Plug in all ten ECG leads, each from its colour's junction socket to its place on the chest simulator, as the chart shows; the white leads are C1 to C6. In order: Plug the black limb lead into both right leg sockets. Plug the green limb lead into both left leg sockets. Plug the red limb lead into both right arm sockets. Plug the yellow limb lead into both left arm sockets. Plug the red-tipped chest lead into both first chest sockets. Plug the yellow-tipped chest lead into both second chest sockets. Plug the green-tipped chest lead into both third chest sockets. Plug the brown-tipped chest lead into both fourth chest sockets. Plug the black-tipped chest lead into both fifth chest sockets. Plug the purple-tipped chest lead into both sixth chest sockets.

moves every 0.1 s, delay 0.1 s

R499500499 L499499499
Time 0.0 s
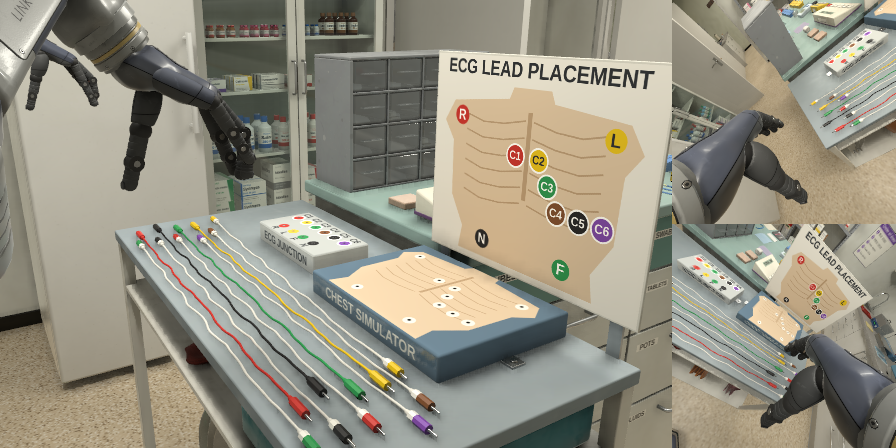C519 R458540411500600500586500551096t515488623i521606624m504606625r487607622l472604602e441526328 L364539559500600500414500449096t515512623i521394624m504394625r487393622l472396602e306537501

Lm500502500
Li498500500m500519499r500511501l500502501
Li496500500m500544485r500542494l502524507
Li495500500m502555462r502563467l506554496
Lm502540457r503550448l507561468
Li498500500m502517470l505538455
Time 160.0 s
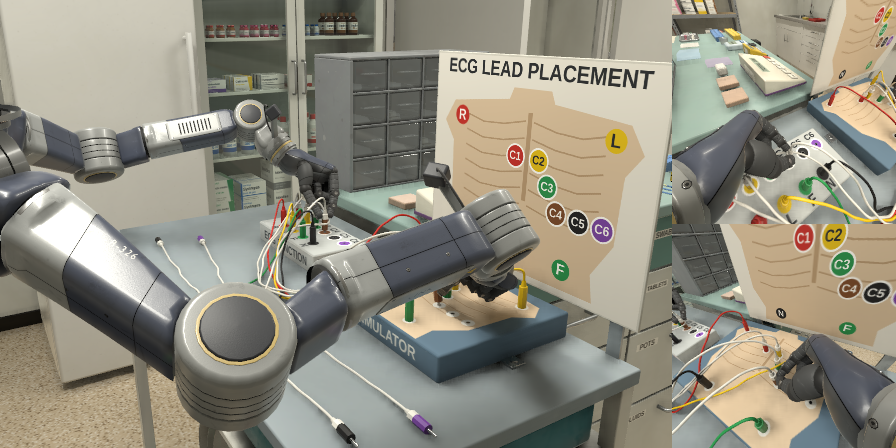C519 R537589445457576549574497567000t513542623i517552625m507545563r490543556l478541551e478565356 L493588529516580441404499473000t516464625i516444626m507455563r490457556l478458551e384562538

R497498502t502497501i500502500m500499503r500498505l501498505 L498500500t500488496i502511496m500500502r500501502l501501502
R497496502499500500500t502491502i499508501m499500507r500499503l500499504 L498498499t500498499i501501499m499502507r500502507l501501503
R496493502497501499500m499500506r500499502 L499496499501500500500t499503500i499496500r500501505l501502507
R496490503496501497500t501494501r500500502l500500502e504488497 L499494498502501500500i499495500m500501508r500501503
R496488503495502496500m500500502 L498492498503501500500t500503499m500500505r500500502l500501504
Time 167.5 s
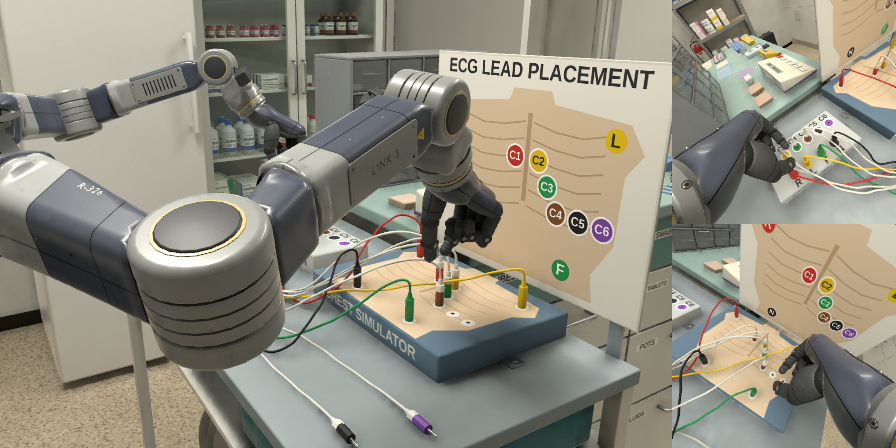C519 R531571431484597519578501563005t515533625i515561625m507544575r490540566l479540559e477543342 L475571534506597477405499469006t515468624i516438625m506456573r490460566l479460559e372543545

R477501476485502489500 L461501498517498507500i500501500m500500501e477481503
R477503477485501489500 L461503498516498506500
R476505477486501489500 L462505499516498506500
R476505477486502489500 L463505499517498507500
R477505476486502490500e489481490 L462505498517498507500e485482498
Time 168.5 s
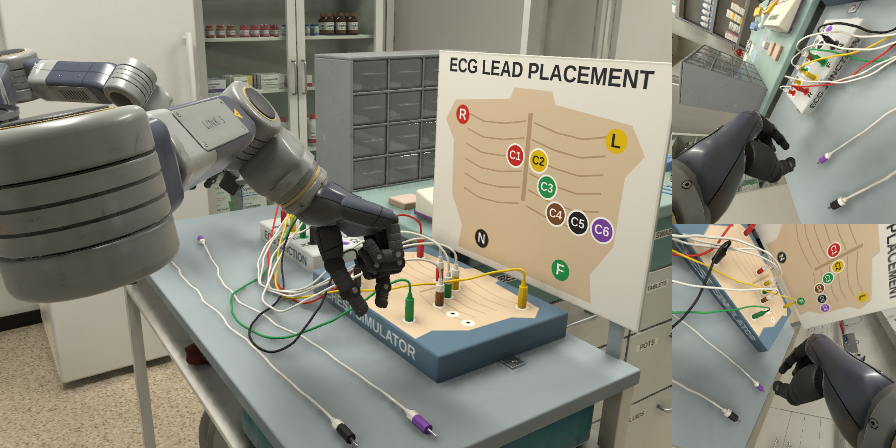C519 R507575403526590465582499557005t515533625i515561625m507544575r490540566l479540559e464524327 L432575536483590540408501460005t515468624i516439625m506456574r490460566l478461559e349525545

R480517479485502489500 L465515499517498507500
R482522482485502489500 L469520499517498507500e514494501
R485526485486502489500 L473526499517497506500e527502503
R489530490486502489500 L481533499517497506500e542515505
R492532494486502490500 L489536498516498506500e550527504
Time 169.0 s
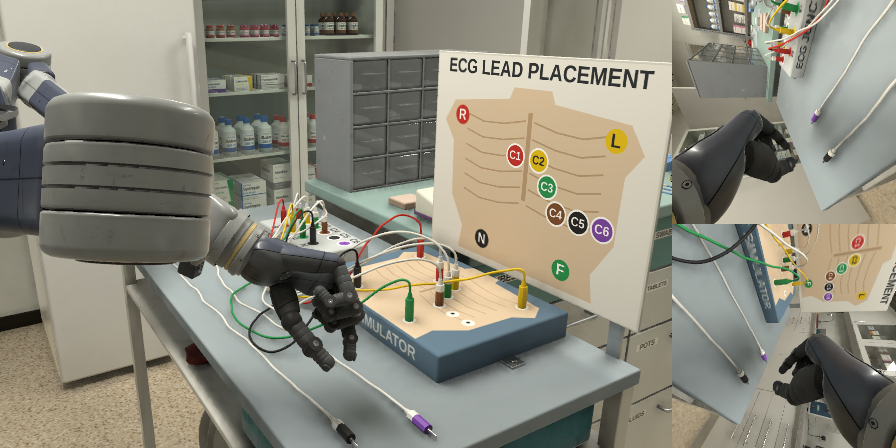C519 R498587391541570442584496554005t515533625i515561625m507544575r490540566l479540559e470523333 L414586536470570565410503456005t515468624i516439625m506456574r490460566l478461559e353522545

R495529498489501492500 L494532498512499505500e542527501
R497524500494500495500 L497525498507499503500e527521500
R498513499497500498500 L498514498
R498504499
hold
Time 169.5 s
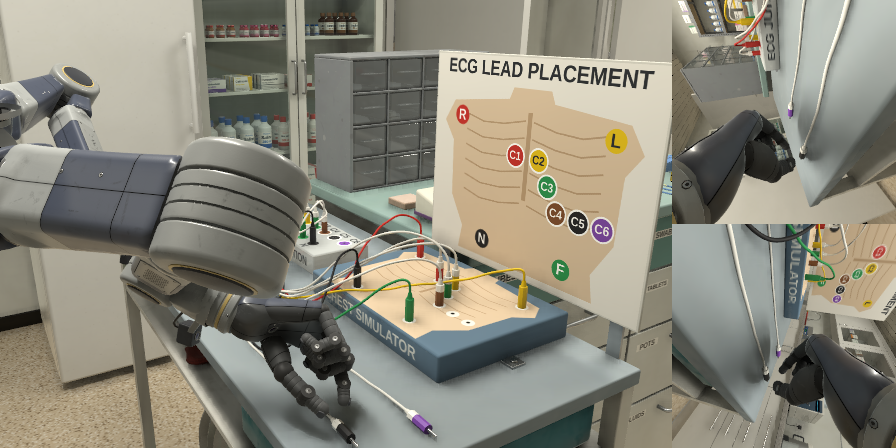C519 R497598390547557432584494554005t515533625i515561625m507544575r490540566l479540559e481534348 L412598536466557574411505455005t515468624i516439625m506456574r490460566l478461559e371534546

hold
hold
hold
R502505500501502500500 L499505500
R504510500501504500500 L499511500
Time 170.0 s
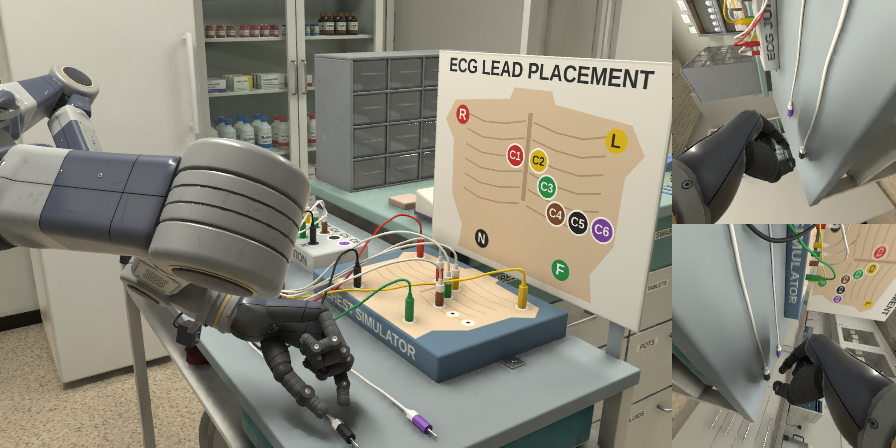C519 R497598390547557432584495554005t515533625i515561625m507544575r490540566l479540559e481534348 L412599536465557574411505455005t515468624i516439625m506456574r490460566l478461559e371534546

R504512500500504500500 L499513499500501500500
R502512500500503500500 L499511499
R500510501500502500500 L499509500
R500506500 L499507500
R499503499
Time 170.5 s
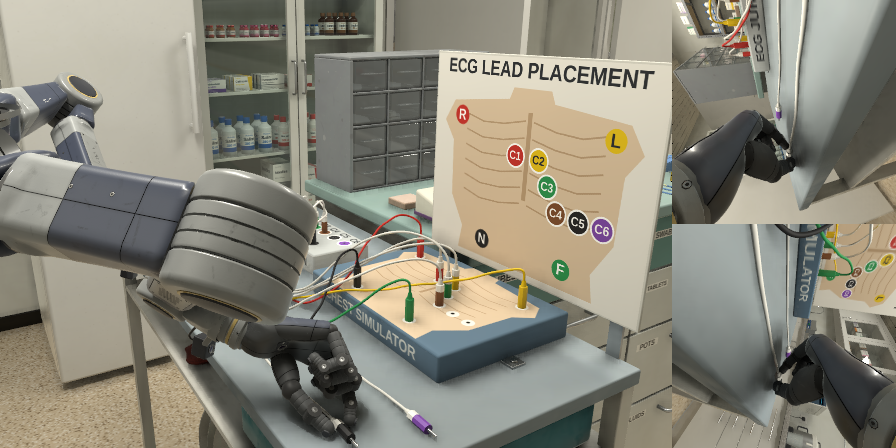C519 R499604391542557430587495548004t514533625i515561625m507544575r490540566l479540559e482540350 L412605536466557575411505455005t514468624i516439625m506456574r490460566l478461560e372538546

hold
Rt502499500 Lt502500500
L499501499500500500500
Rt503498500 Lt503500500
hold
Rt503503500i501496500 Lt502496500i500504500
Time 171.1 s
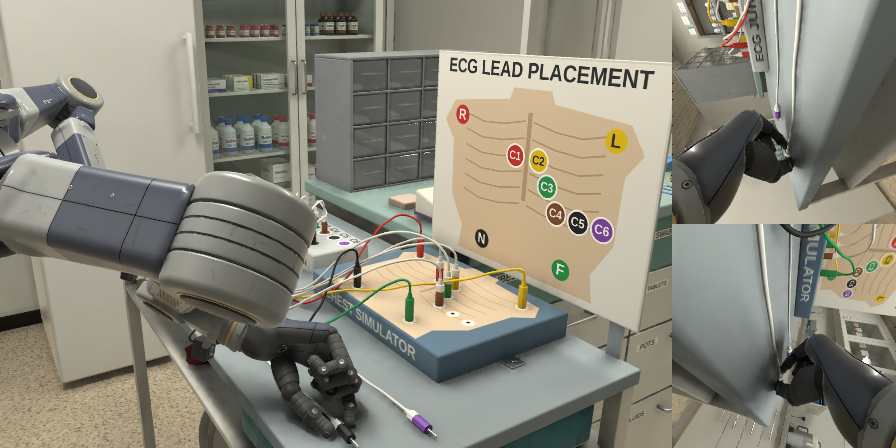C519 R499605391543557430587494548004t513533624i515561625m507544575r490540566l479540559e482540350 L412605536466557575411505455005t513467624i516439625m506456574r490460566l478461560e373539546

Rt502504500i501495500 Li501505500
Ri501494500 Lt502495500i501506500
Lt502495500i501507499
Rt502504499i501494498m500500499r500500499 Lt502498499i501505498
Rt502508497i502490496m500500497r500500497l500500498 Lt502494498i501509497m500500499r500500499l501499499
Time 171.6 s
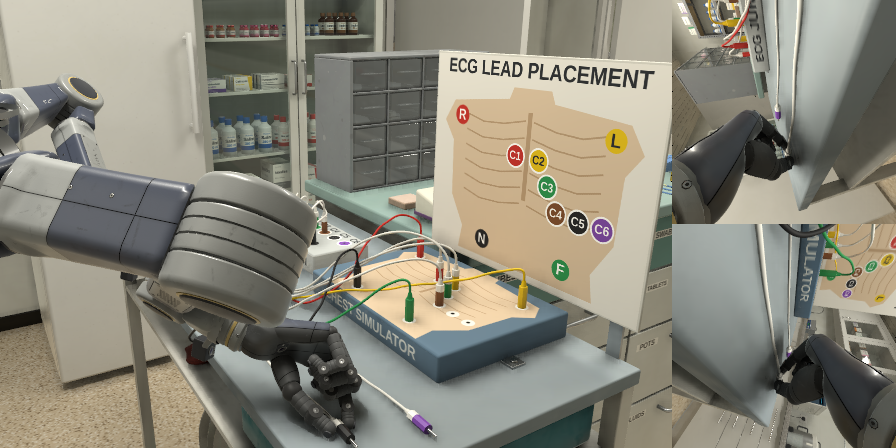C519 R499605391543557430587494548002t514535624i516559627m507544575r490540566l479540559e482540350 L412605536466557575411505455001t513465625i516441627m506456574r490460566l478461560e373539546

Rt502510497i502489496 Lt502490497i502512496m500500497r500500497l501500497
R499501500t502510497i502489496m500500497r500500497l501500497 Lt502490497l501500497
Rm500500497r500500497 Lt502490497i502512496m500500497r500500497l501500497
Rm500500497r500500497l501501498 Lm500500497r500500497l501499497
Rm500500497r500500497l500500498 Lm500500497
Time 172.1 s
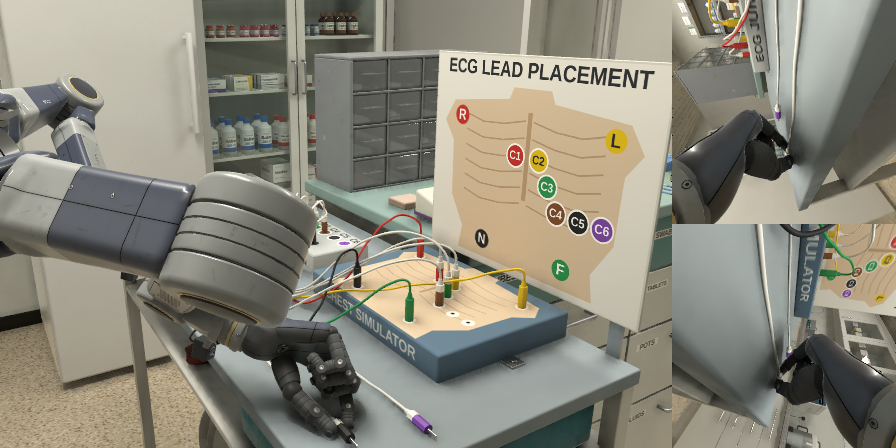C519 R499605391543557430587494548000t514536624i516558626m507544571r490540562l479540556e482541350 L412605536466557575411506455000t514464624i516442626m506456571r490460563l479461556e373539546

Lm500500497r500500497l500500498
Rm500500497r500501497l500500498 Lm500500497r500499497l500500498
R499500500 L499500499
R498494501501500501500m500500497r500501498l500501498 L500493498498500499500m500500497r500499498l500499498
R497486501502500502500 L500485497496500499500
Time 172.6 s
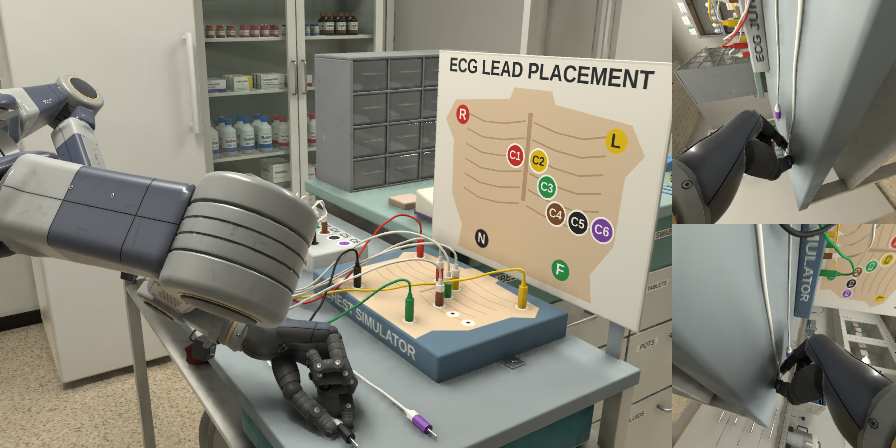C519 R499605391542557430587495548000t514536624i516557626m507544566r490541558l479540553e482541350 L412605536466557575411505455000t514464624i516442626m506456566r490459558l479460553e373539546

R495482500506499505500t501507498i501493498m500500497r500501499l500501498e493482485 L497481495491501497500t501493498i501508497m500500497r500499499l500499499e478479502
R493482499511498508500t501504499i500495499m500500499l500501500 L495481494486502495500t501496499i501506498m500500499r499498500l500499500
R490484498513498509500m500500502r500501501l500500501 L492483492483502494500m500500501r500499501l500500502
R488486497513499509500r500500502l501499502 L490485490483502493500m500500503r500500502
R487488496513499509500m500500503 L490486490483502494500i501505499e445479490
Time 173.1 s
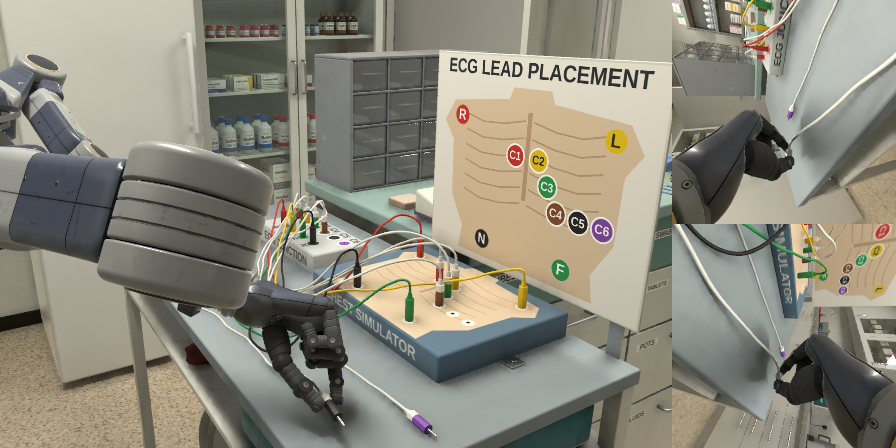C519 R495597391536573442587497550001t515535624i516558626m507544565r490542558l478541552e475532339 L411596532473575560410502457001t514465624i516443626m507456565r490458558l478459553e357529546

R487489496514498509500 L491485491483503494500t501494498i501506498m500500502l501500501e444477482
R488488496514498509500 L492479489484502494500r500500501e442483479
R488484497513498509500 L495471488485502494500t501493498i501507498e446495476
R489474500513499509500t500505499r500500501l500500501 L502461490486502494500t501494499i501506499e460497478
R491464504512499508500 L510455491487502495500t501493498i501507498r500500499e480504489
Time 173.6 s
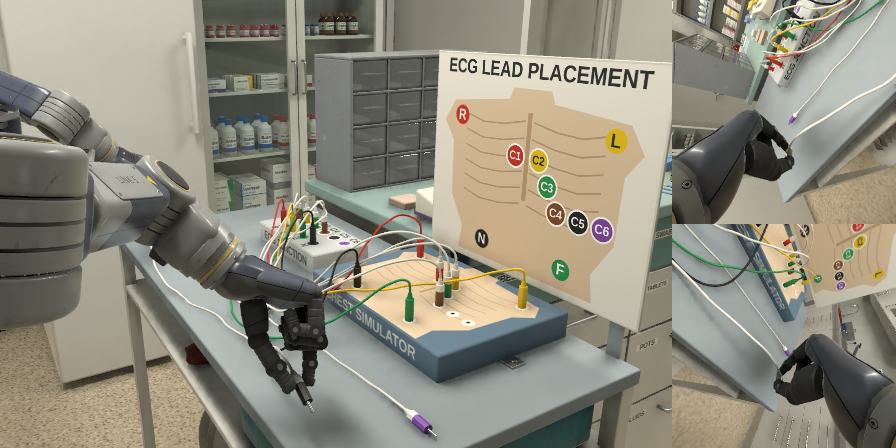C519 R488589390523590463585500552001t515535624i516558626m507544567r490542559l479540554e456525320 L408584525485592535408500460001t514465624i516442626m507456567r490458560l479459554e326520537

R497459509512498508500t500506499i501494498 L522460488487502496500t501492498i501508497m500500499l500500499e507504505
R504459515512498509500t500507498i501493498r499500499e489506493 L534469485487502496500t501491497i501509497m500500498r500499498e530509519
R515466521512499509500t501508497i502492497m500500499l500500499e511516502 L542480483487501496500t501492498i501508498m500500497l500500498e545513525
R524476525512499509500t501510497i502491497m500500498r500501498l500501498e523511509 L546490482487501496500t501495499i501505499m500500499l500500499
R531485527512498509500t501508497i501492497m500500497r500501498e528509515 L548495484487502495500m500500501r500501501l500500501
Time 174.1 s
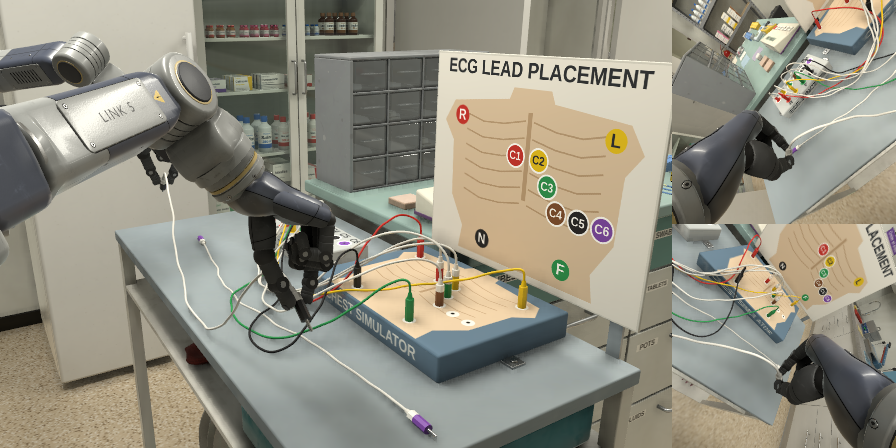C519 R490569399509599485584501554001t514535624i516557626m507544567r490541559l478540554e446523315 L425567517494599512407499464001t514465624i516443626m507456565r490458558l479459552e333523540

R534492527512498508500t501505499i500496499m500500499e529512517 L548497487487502495500m500500502
R535496526512499508500i500495499m500500501r500500501l501500501e528516517 L548497492487501495500t501493498i501506498
R536498526512499508500t501506498i501494498e528516520 L549497496488501495500t501492497i501507497
R536499527512499507500t501507498i502492497e526517520 L550499501488502495500t501491497i501508497m500500499r499499499l500500499
R536499526512499507500t501509498i502491497m500500499r500500499l500500499e524517521 L550500506488502495500t501490497i501509497m500500498r499499498
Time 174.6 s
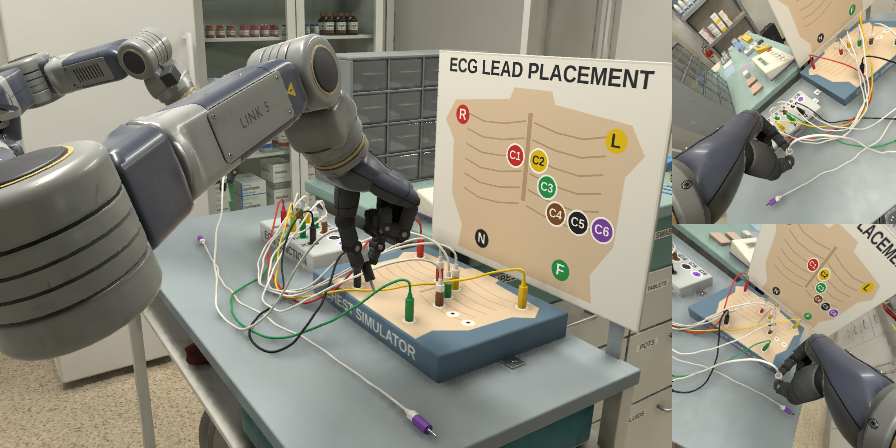C519 R509566416492599508582502557001t514535624i516557626m507544566r490542559l479541553e461530324 L453566511502599488406497467001t514465624i516443626m507456567r490459559l478459554e357528546

R537499526512498508500t501510497i501491497m500500498r500501498l500500498e526518525 L549500511488501494500t501490497i502510497m500500497l500499498
R537500525512498508500t501511497i501490497e524517527 L549500514488501494500t501489497i502511497r500499498
R537500525512499507500m500501498r500501498 L549500516488501495500
R536502525511499507500 L548501516487501495500i501511496m500499499
R534510524511499508500l500501499 L547505516488502494500e536520489
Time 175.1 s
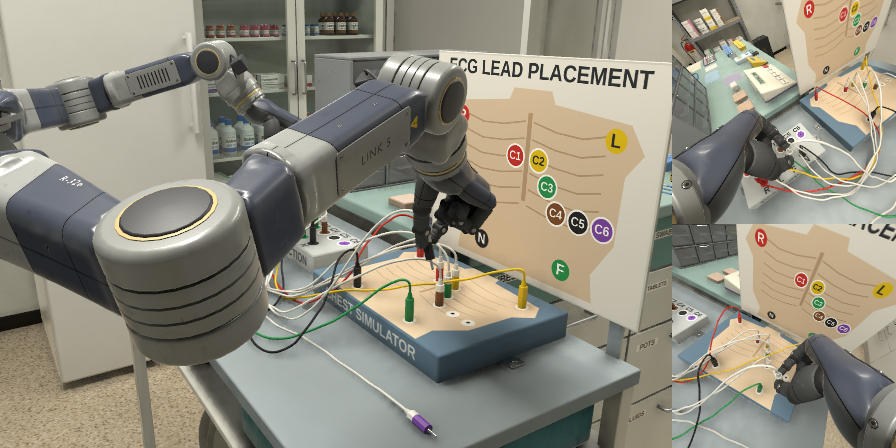C519 R530566431476593529580502560000t514536624i516557626m507545564r490543557l479541552e475539338 L481565517509593464404498471000t514464624i517443626m507456564r490457557l478458551e375538545

R529520520512500507500 L543513515488502494500e534520487
R516529511511500506500 L528527510489501495500e520526489
R504534502508499505500 L512538504491500496500e506532492
R498529499505500502500t502509497i501491497 L501535501495500497500
R496521498t502507498i501492497 L496525500t502491497i501509497r500500499l500500499
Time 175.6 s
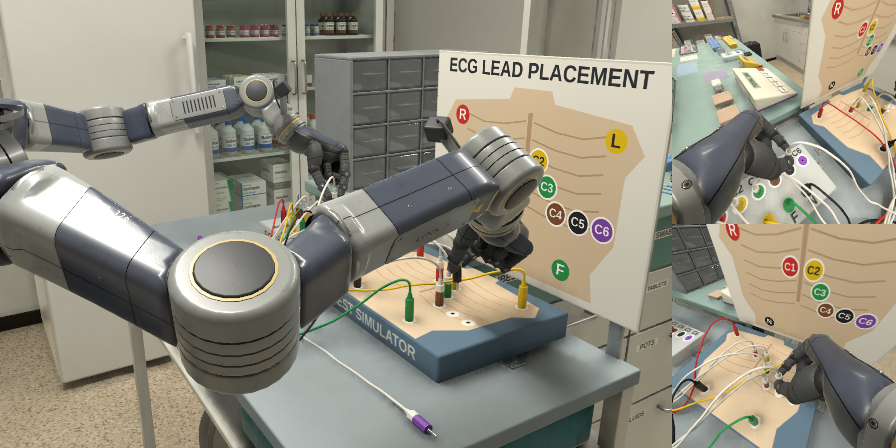C519 R540580439464582544578501562001t514536624i516557626m507545563r490543556l478542551e480552350 L498579521514582445404499474001t514464624i516443626m507455563r490457556l478458551e388551540

R497510498i501493498 L496513500t502492498i501508498
Rt501505499i501496499m500499502r500499501l500499502 Lt502495499i501506498m500501501r500500501l501500501
R499500500m500499503r500499502 Lm500501502r500501502l501501502
Rr500499503l501499503 Li501507498m500501503r500501503l501501503
Ri500495498m499499502l501499502 Lm500501503
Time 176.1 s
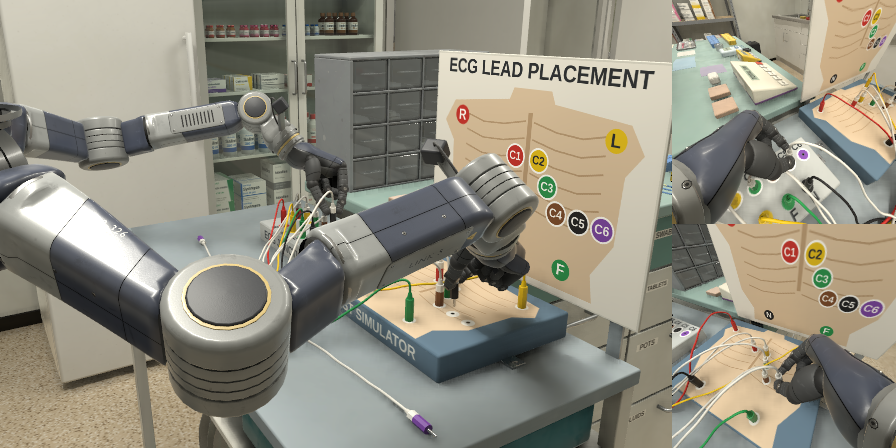C519 R540584438464582545579500562001t514535625i516558626m507544566r490542558l478541552e478556349 L498584521515582445404500473001t515466625i516443626m507456565r490458558l478459552e387556539

hold
hold
hold
R500502500499500504500 L500504500497500499500
R500505501498500506500 L500508500494500499500
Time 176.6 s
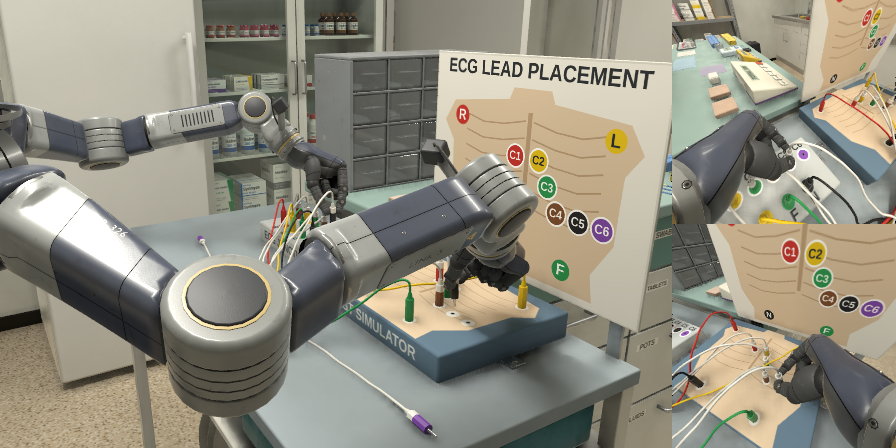C519 R540584438464581545579501562001t514535625i516558626m506544567r490542559l479540554e478556349 L498584521515582445404500473001t515466625i516443626m507456567r490458559l479459554e387556539

R500505501499500504500 L500508500
R499504500 L499505500
R498503499 L499503500
R498503499 L499503500
R499502500 L499503500
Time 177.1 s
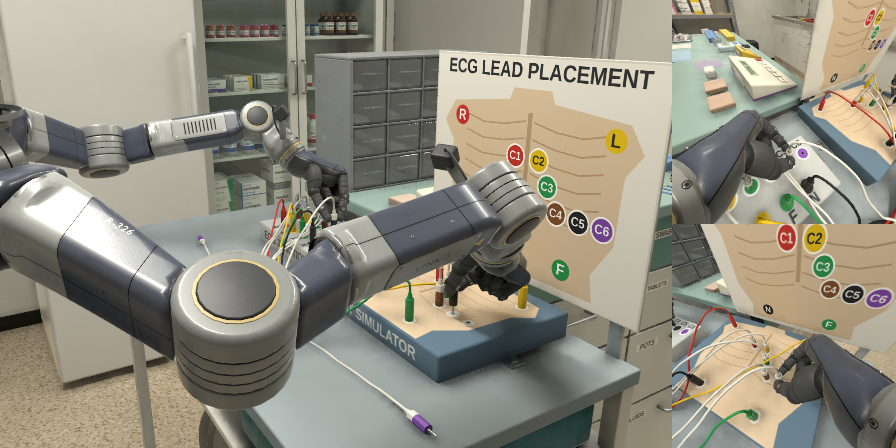C519 R540587438459580544578506562001t514535625i516558626m506544567r490542559l479540554e479556352 L498587521516579441404500473001t515466625i516443626m507456567r490458559l479459554e387560538

R499502500
hold
R499500500 Lt500492498i501507498r500500501
Lt500491497i501508497r500501500
Lt500490497i501509497m500499499r500500499l500500499
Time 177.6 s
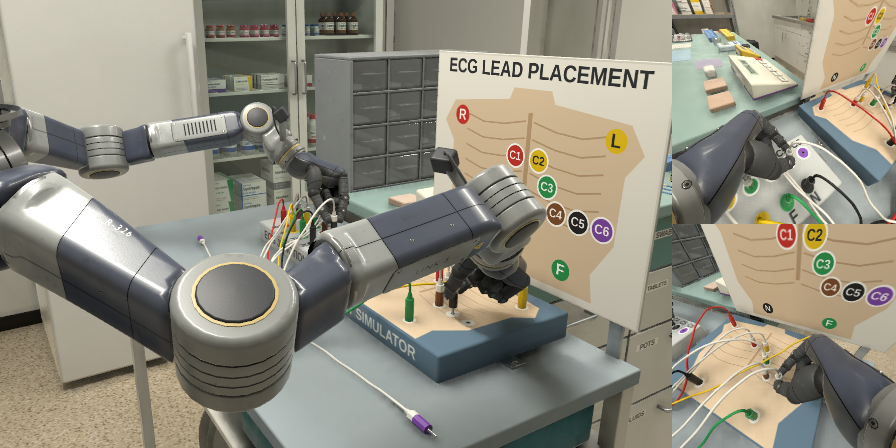C519 R540587438459580544579506562001t514535625i516557626m506544567r490542559l479540554e479557352 L498588521516579441404500473001t515466625i516443626m507456567r490458560l479459554e387560538

Lt501489497i502510497m500499498r500499498
L499500499499500500500t500493498i501507498
Lt500492498i501508498
Lt500491498i501510497
Lt501489497i502511496m500500499r500500499l500499499
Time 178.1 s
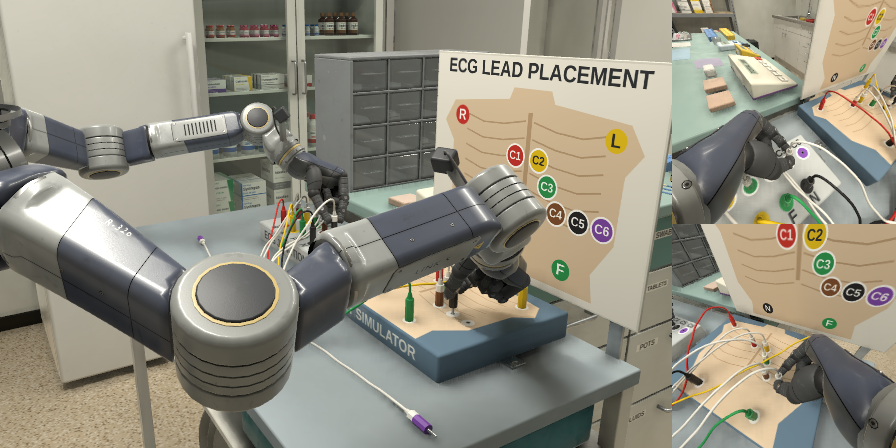C519 R540587438459580544578506562001t514535625i516557626m506544567r490542559l479540554e479557352 L498588521516579440404499473001t515465625i516443626m507455565r490458558l478459553e387560537

Rt500508497i501493498 Lt502484495i503515494
Rt500509497m500501499r500500499l500500499 L499501500t502480493i504519492m500500499
R499501500m500501498l500501498 Lt502482494i503516494m500500499r500499499
R499502500i502492498r499501498 L499502500t501485495i499515494m500500499l500500499
R499503500t501509497i502491497m500500498 L499503499t501483494i496516493
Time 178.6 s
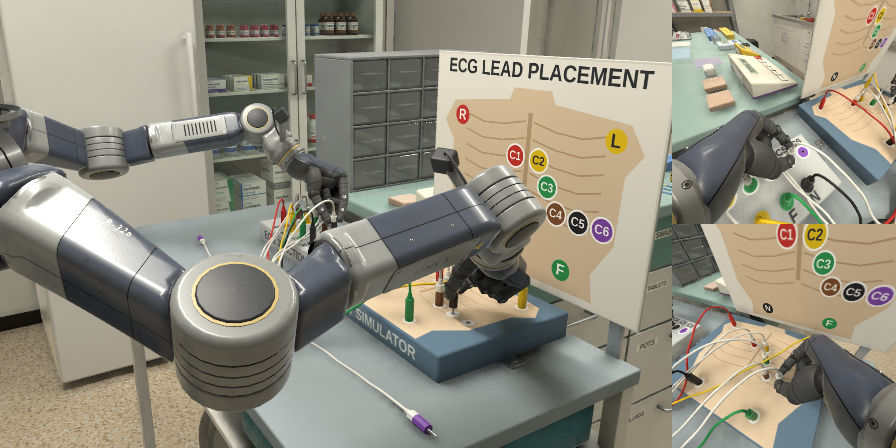C519 R540588439459580544579506562000t514536624i516558626m506545566r490542558l478541553e479557352 L498588521516579440404499473000t515464625i521444626m507455564r490457557l478458552e387560537

R499504500t501511496i501489496m500500498r500501498 L499504499t502482493i500519492
R499504500t501512496i501488496l500500499 L499505500t502481493
R499504500t502514495i502487495 L499505500
R499504500t502516495i503486495m500500499 L499505500
Rt503518494i503484494
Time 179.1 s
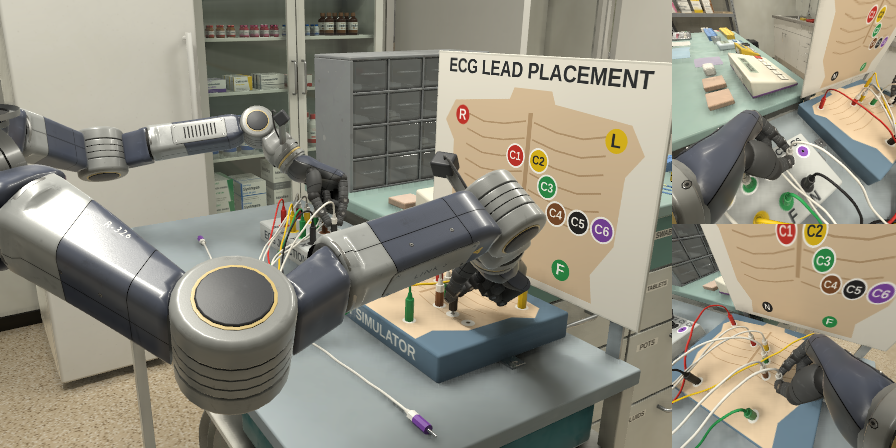C519 R540589438460580544579506562000t514536624i516557626m506545564r490543556l478541551e479558352 L498589521516579440404499473000t515464624i516444626m507455563r490457556l478458551e387561537

R498502500t502518494l500501500
Rt502517494
hold
hold
R499500500t501508497i500491497 L499501500t502483494i503517493
R499498501499499500500t500501500i500499500 L499498499t501491497i501508497m500499503r500502503l501500501
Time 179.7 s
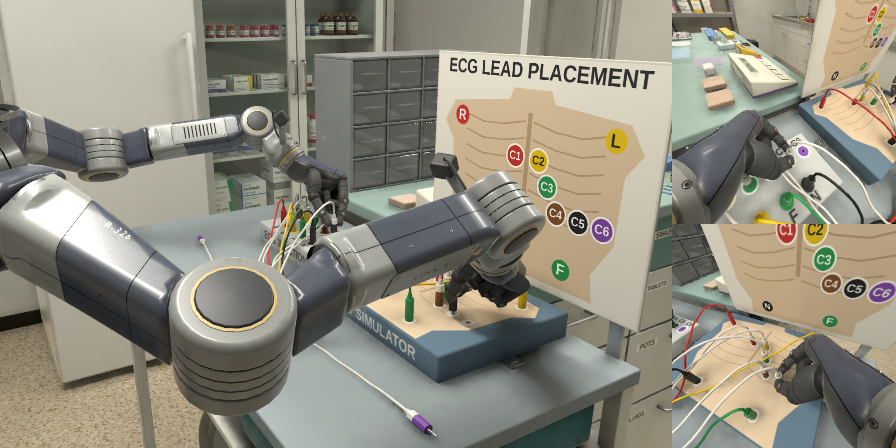C519 R540589438460580544579506562000t514537624i518557626m506545563r490543556l478542551e479558352 L498589521516579440404499473000t515464624i516444626m507455563r490457556l478458551e387561537

R498495501500498499500t500499500i500501500 L499495499502500500500t500500499i500499499m500503506r500504505l501501504
R498491501501496497500t500498500i500503500e502495501 L498492498503500500500t500503500i499495500m499501506r500502505l501502505
R497488501501495496500t500498500e502494501 L498488498503500500500t501503500r500501504e502489503
R497489501501495496500e502495502 L498488498503501500500i500496500m500500502e502488503
R498493501501497497500t501500500i500502500m500499503r500499502l500499502e502498503 L498493498i500499500m500500502r500500502l500500502
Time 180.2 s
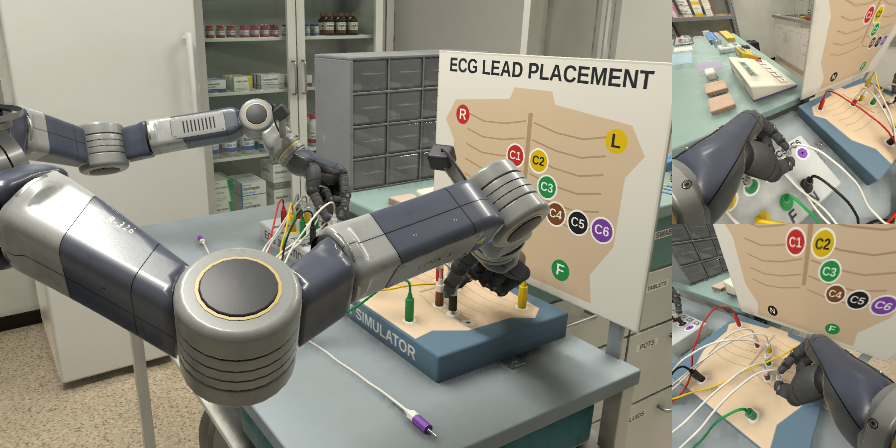C519 R539585439460582542575502567004t513534624i517560626m506545563r490543556l478542551e480556352 L498586520515581444404500474004t515467624i515439626m506456570r490460562l479460556e387558538

R499498501t501500500i499501500m500500504r500498504l500499503 Lm500500502r500500502
Rm500497505r500497504l501498505 Lm500500502r500500502l500500502
Rt501499500m500499507r500499505l501499503 Lm500500502r500500502l500500502
Ri499500499m500501504r500499504l501498504 Lm500500502
Rm500501504r500500504
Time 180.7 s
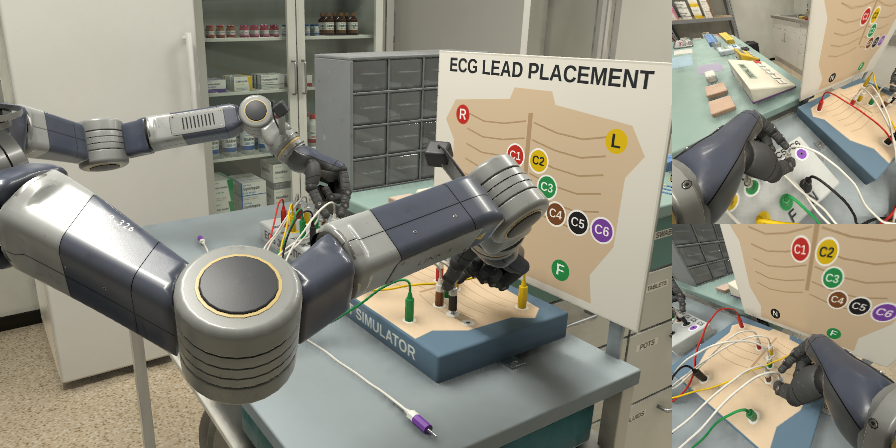C519 R539585439461582542573500568004t514533624i516562626m506542570r490540562l478540556e480556352 L498585520515582444403500474005t515468624i516439626m506457573r490460565l478460559e387557539

Rl500499503 L499499500l501501501
Rm500500502r500500502
Rt500503500i500497500m500500502 Lt500496500i501505500
Rt500504500 L499499499t500495500
Rt500504500i500496500 Lt500495500i500505500
Rt500502500 L500499499t500497499i500504499
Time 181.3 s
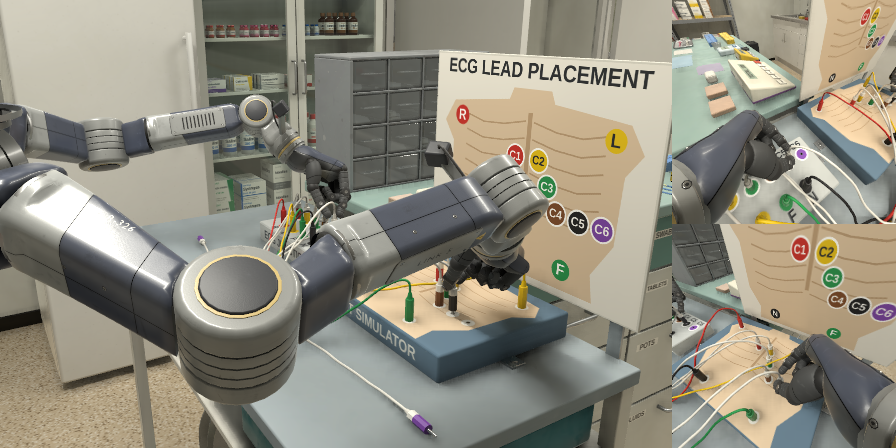C519 R539585439461582542574500568001t515535624i516559625m506543574r490540566l478539559e480556352 L498585520515582444403500474000t515464624i516443626m506457574r490460566l479461560e387557539

R499500500t501504499i501495499m500500499 Lt500492497i501510496m500500498r500500498l500499498
Rt500501500i500498500m500501500 L499500500t500499500i500500499m500500501r499500500l500499500
R499501500t501505499i501495499m500500499 L498501500t500501500i500501500m500500501r500500501
R499503499t501512496i502489496m500500497r500500497l501501498 L498503500t500495498i501506498m500499500r500499500l500501500
R499505499t502519493i503482492 L498505501t501488496i502513495m500500497r500500497l500500497
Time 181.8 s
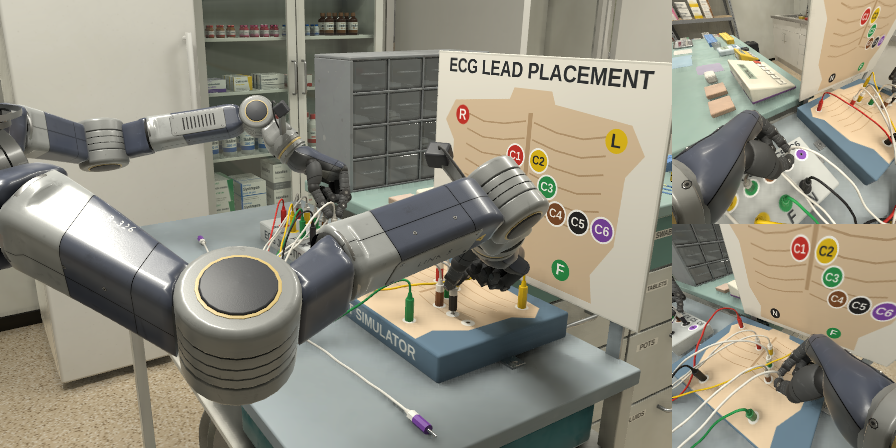C519 R539585439461582542574500568000t516538624i516555625m506544574r490540566l478539559e480556352 L498585520515582444403500474000t515463624i516445625m506457574r490460566l479460560e387557539

R499508499t501517493i503484493m500500497r500500497l501501497 L499507501t502484494i503516493
R500511499t501516494m500500497r500500497 L499510501m500500497r500500497l501500497
R500512499t501515494i503485494m500500497r500500497l500500498 L499512501t501484494i503516494m500500497r500500497l501499498
R500514500m500500497r500500497l500500498 L500514500t500483494i503516493m500500497l501499498
R500515500m500500497r500500497l500500498 L500515499i502517493m500500497r500500497l500500498
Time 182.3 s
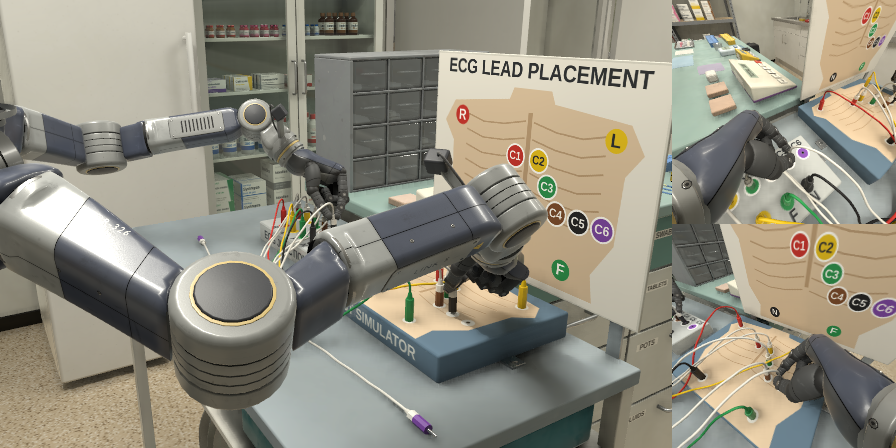C519 R539586439461582543574499568000t518540623i519555625m506544568r490540561l479540555e479557353 L498586521516581444403502474000t518462624i518447625m506456570r490460561l479460555e387558538

R500515500m500500497l500501498 L500515499t499484494i500516493m500500497l500500498
Rm500500497r500501498l500501498 L499515499t498486495i497515494m500500497r500499497l500500498
Lt497487495i496514494m500500497l500499498
Rt499516494i501484493m500501498r499501498l500501498 Lt497488496i497514494m500500497l500499498
Lt498490497i500513495m500499498r500499499
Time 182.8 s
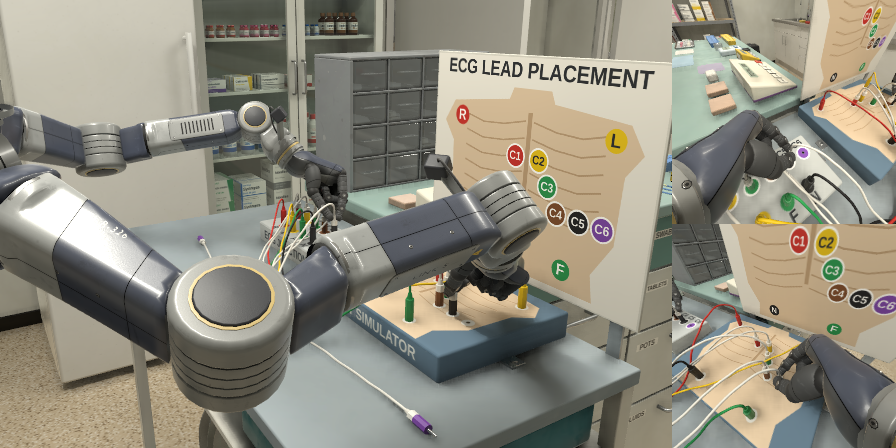C519 R539588439462582543574499567000t518539623i518555625m506544564r491541558l479541553e479558353 L498588521517581444404502474000t518461623i518446626m506456565r490459558l479459552e387559538

Li500511495l500499499
Rr500501500 L499511498t499491497i501511496m500499499
R499506500t499514495i502487495m500500501 L499506498t498492498i500508497m500500501l500500501
R499499500t498505498i500495498m500500502r500500503l500499501 L499499498t498498499i500502499m500502503r500502502l500500503
R501490497t498496500i499504500m500499506r500499508l500499504 L498490502t498504500i499495500m500503507r500501507l501502506
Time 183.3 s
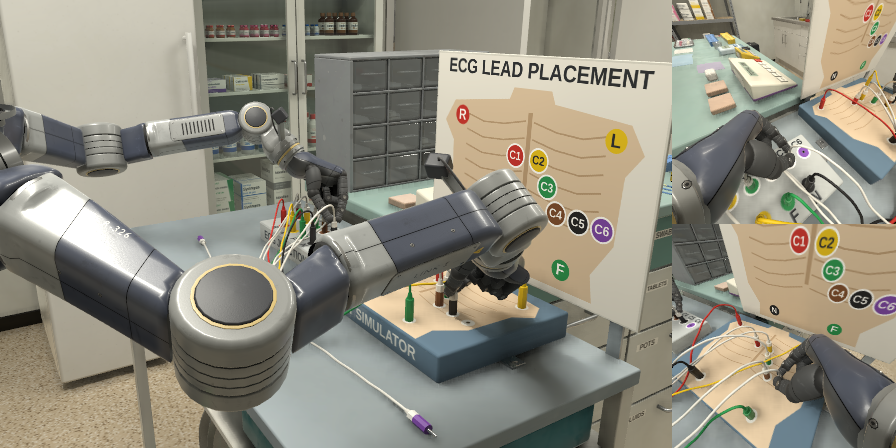C519 R539587439461582542574500568000t517539624i518555625m506545564r490542557l478542551e479558353 L498588521516581444403501474000t517462624i517446625m506455564r490458557l478458552e387559538

R504481492t498494501i499506501m500498507r500499506l501498507 L495482508501500501500t499505500i499493500m500501506r500501506l501502506
R504474488496501496500t499494501i498507501m500499508e504479495 L489474511505499502500t499505501m500500504
R501472486490502492500t499496501i498504501r500500502e503471491 L484469511512498504500m500500502r500500502l500501503e494468510
R497472486486502490500t500499500i499501500r500500502l500500502e501469489 L479470508516498505500t500501500m500500502r500500502e491464510
R492475485485503489500m500501501r500500502e498471487 L475475506517498506500m500500502e488467509
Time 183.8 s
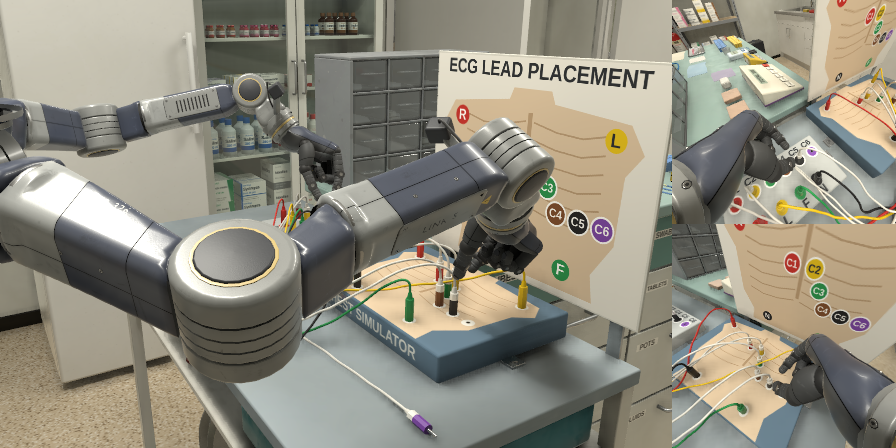C519 R542577434468589534575502566005t515532625i515562626m506543573r490540564l479539558e480550350 L493576526513588455404499472005t515468625i516439625m507458571r491460564l479461559e385550541

R488481482486503489500r500500502e494474483 L471483505517498506500m500500502r500500502e483470508
R485487479486502489500 L467489504517498506500m500499502e481473507
R484492477486502489500 L465494504517498506500
R483496477486503490500 L464497504517498507500
R483498477485503490500 L465499505517498507500
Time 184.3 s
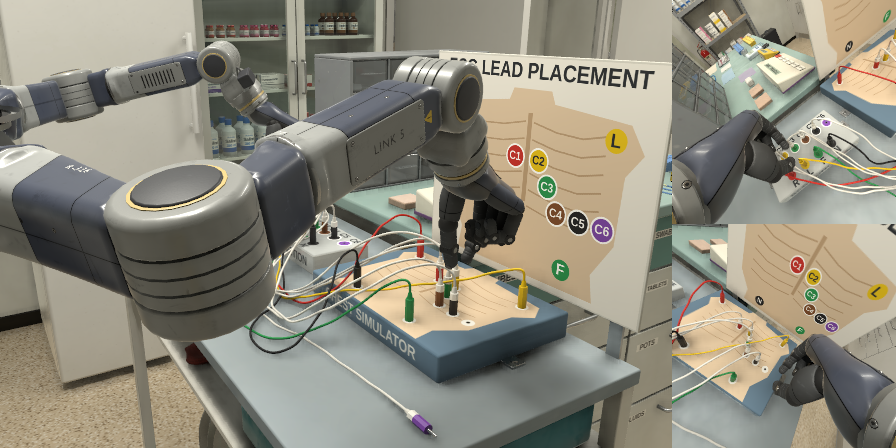C519 R536569421490599509579503561005t515533624i515561626m506544574r490540566l479540560e476536339 L476569530503599486405499467005t515468624i516439625m507457574r491460566l479461560e374534545

R483500477485502489500e487479485 L465501505517498506500
R483501476486502489500 L465502504517498506500
R483501476486502490500 L465501504516498506500
R483502476485502490500 L465502504516498506500e487495500
R483503477485503490500 L465502505517498507500e489501501
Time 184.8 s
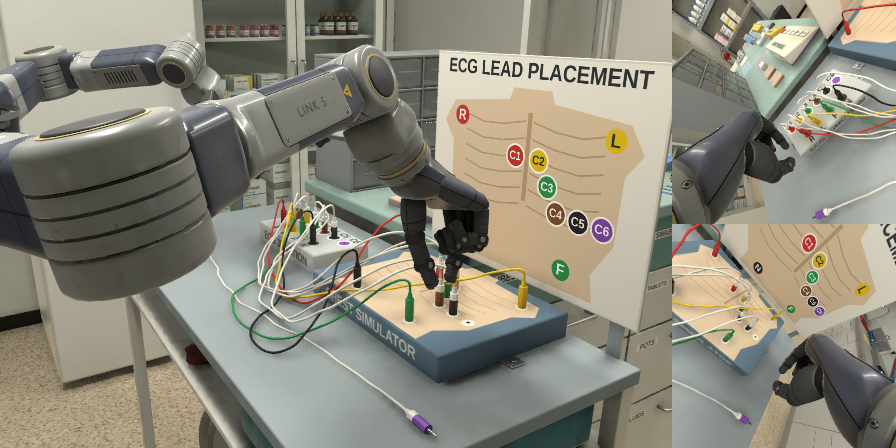C519 R528570407510598482582502557005t515533624i515561626m506544574r490540566l479540560e468525331 L456570534492598519407499463005t515468624i516439625m507457574r491460566l479461560e364524546

R483507478485503489500e492493494 L465504505517498507500e493505501
R484512479486502489500e497505495 L465506505517497506500e492502499
R487518482486502490500e502507501 L468512504517497506500
R490524486485503490500e509503508 L472519503517497507500
R492528493485503489500e517504517 L479527501517498507500e517493499
